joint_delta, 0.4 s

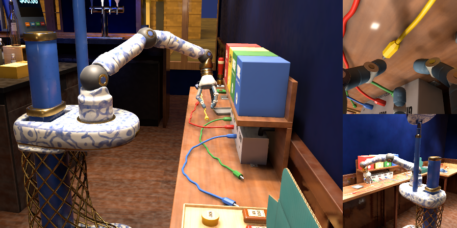R joints -66 59 -37 63 7 73 26, 508 339 71, 17 -41 -90, 97 25 7, 41, tips 0 -28 146, 25 14 147, -25 14 147. Torso joints 545. Base. Camera 623 -1240 503, -18 94 -29, 98 20 1

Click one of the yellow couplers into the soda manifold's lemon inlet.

R510531505492516490538501t500499500i500500500m500500500 B500500500
